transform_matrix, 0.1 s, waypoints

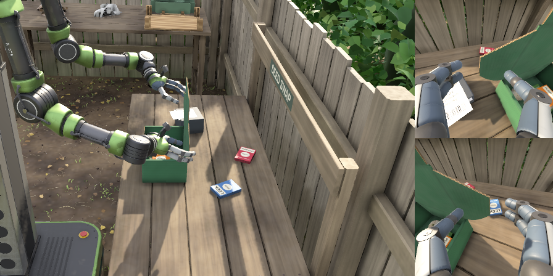R 606 -209 206, 83 36 -42, 40 -92 0, 74, tips 0 -46 146, 12 45 147, -12 46 146. L 605 207 205, 82 -37 -43, -41 -91 0, 75, tips 0 46 145, 12 -46 146, -12 -46 147. Base. Camera 516 -1494 1048, 11 85 -52, 99 -9 6
right matrix: 0.387 0.402 0.830 0.606 0.170 -0.916 0.364 -0.209 0.907 0.000 -0.422 0.206; gripper: 0.074; thumb: 0.000 -0.046 0.146; index: 0.012 0.045 0.147; middle: -0.012 0.046 0.146
left matrix: 0.388 -0.413 0.824 0.605 -0.176 -0.911 -0.374 0.207 0.905 0.000 -0.426 0.205; gripper: 0.075; thumb: 0.000 0.046 0.145; index: 0.012 -0.046 0.146; middle: -0.012 -0.046 0.147
base: 0.000 0.000 0.000

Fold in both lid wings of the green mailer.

right matrix: 0.392 0.399 0.829 0.619 0.171 -0.917 0.361 -0.198 0.904 0.000 -0.428 0.206; gripper: 0.075; thumb: 0.000 -0.045 0.146; index: 0.012 0.046 0.147
left matrix: 0.391 -0.407 0.825 0.619 -0.175 -0.913 -0.368 0.195 0.904 -0.001 -0.428 0.205
